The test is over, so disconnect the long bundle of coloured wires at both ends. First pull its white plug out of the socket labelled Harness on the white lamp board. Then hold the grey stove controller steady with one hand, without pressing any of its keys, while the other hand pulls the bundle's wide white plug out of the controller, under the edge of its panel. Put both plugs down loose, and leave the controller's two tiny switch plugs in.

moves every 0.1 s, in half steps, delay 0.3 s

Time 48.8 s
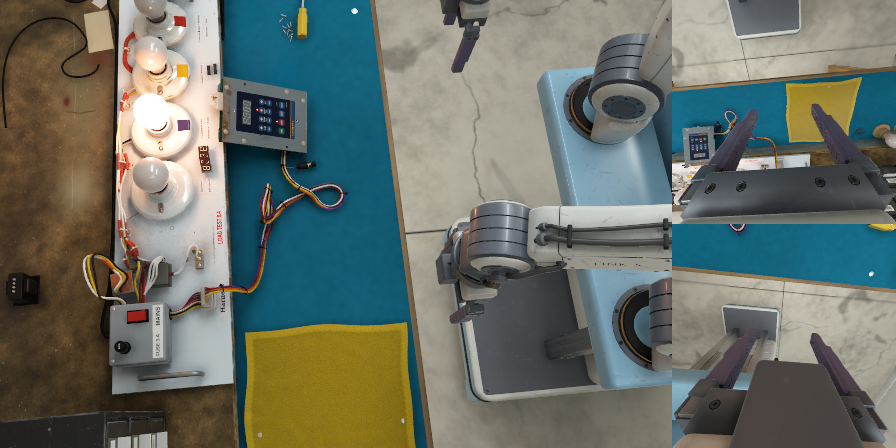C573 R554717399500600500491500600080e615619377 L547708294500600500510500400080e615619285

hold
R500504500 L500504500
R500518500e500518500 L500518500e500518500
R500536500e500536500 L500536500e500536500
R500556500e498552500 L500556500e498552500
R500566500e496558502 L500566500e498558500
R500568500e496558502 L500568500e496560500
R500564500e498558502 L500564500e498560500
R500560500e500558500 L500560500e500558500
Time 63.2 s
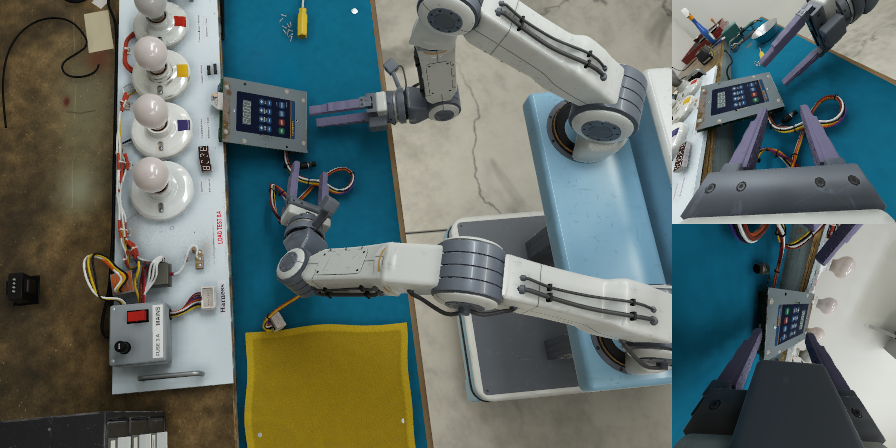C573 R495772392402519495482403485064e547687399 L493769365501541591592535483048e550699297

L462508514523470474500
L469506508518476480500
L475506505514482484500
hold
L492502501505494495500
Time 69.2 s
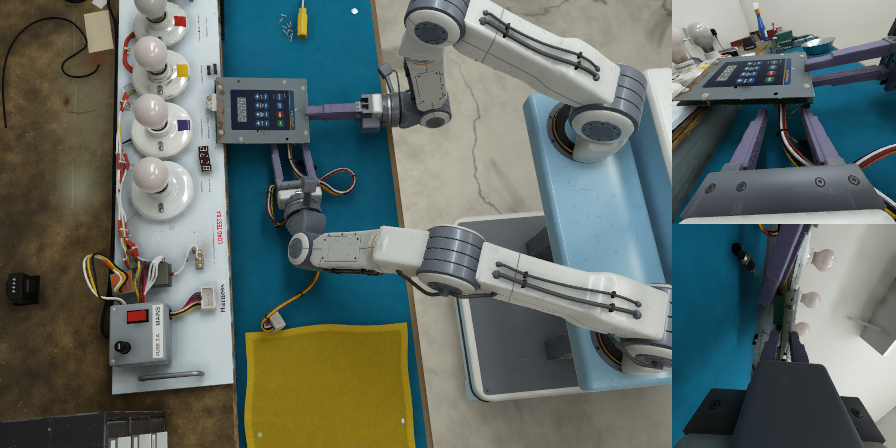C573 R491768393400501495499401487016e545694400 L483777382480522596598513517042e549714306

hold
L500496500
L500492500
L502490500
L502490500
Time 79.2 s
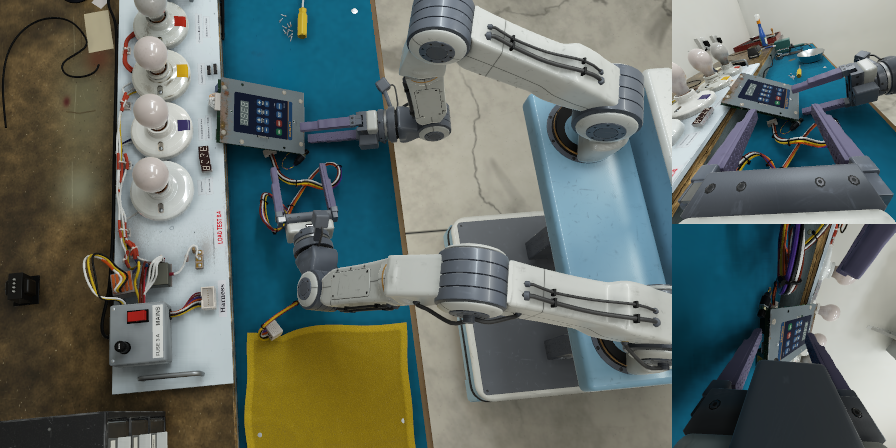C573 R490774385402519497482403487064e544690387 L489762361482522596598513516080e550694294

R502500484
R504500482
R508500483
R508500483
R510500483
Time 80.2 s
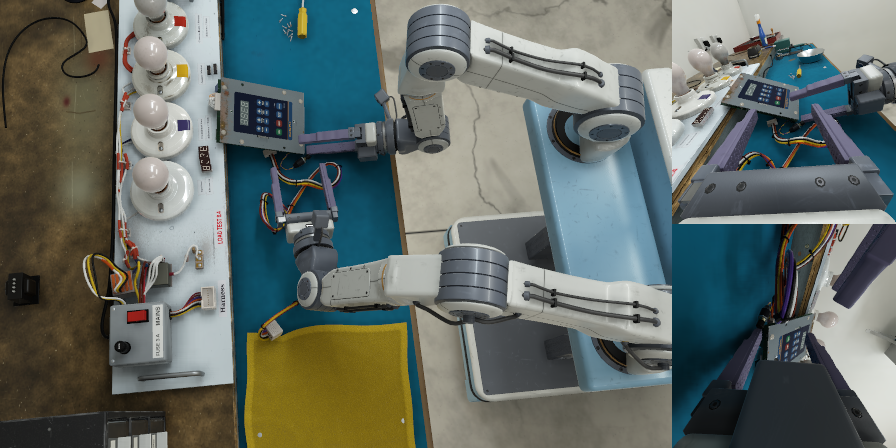C573 R491775378402519497481403487064e543690381 L489762361482522596598513515080e550694294

R517478526
R524460533
R530442536
R534430540
R534428540
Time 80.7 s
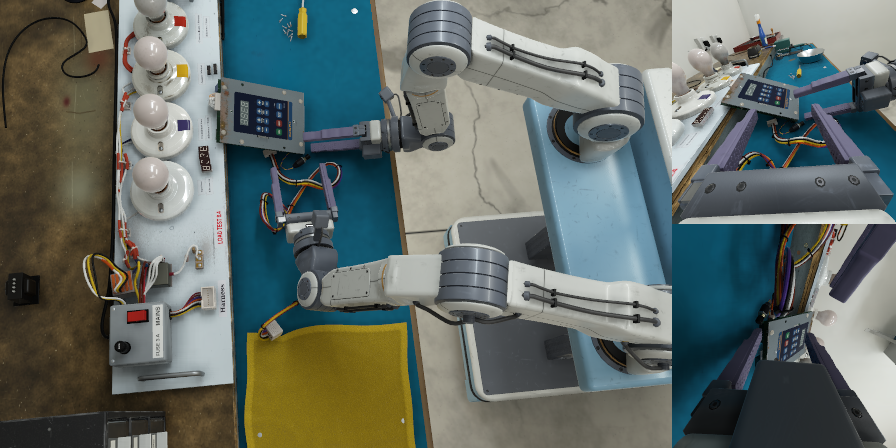C573 R493773381402519498481403486064e544687385 L489762361482522596598513515080e550694294

R530436536
R523450527
R514468518
R507484509
hold
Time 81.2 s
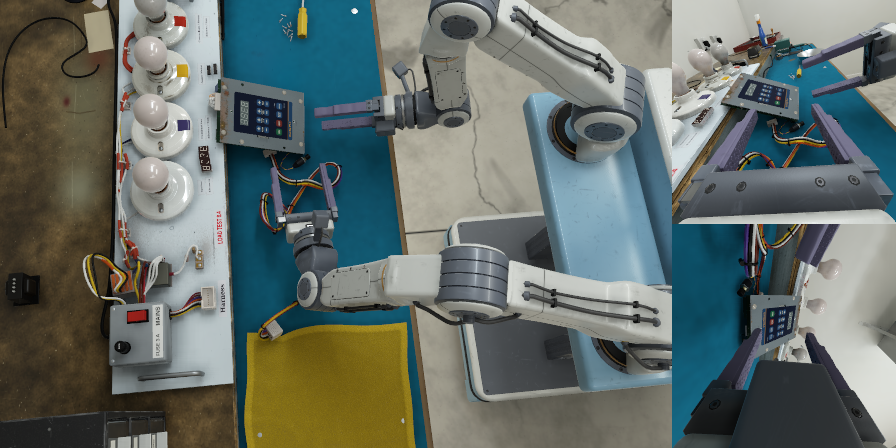C573 R499760388402519498481403486064e553675393 L489762361482522596598513515080e550694294

hold
hold
hold
hold
hold
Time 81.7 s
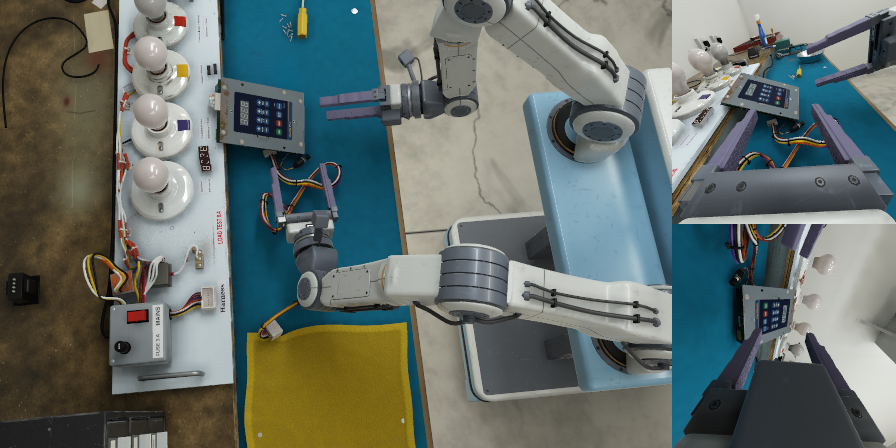C573 R501758390402519497481403486064e555673394 L489762361482522596598513515080e550694294

hold
hold
hold
hold
hold
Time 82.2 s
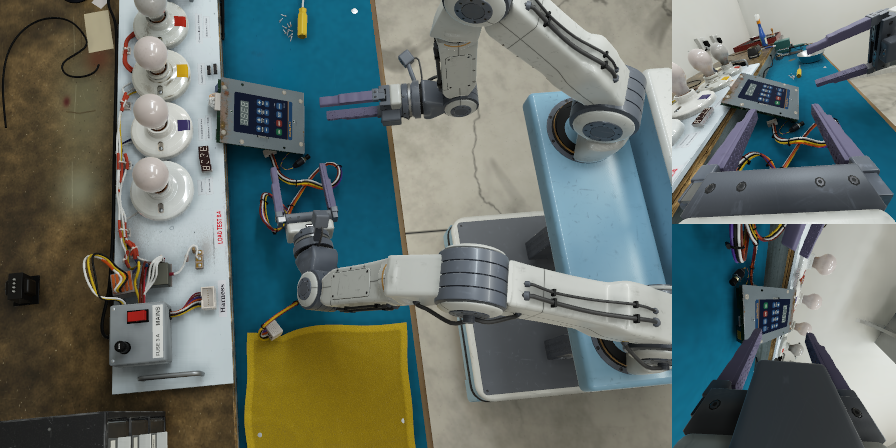C573 R501758390402519497481403486064e555673394 L489762361482522596598513515080e550694294

done
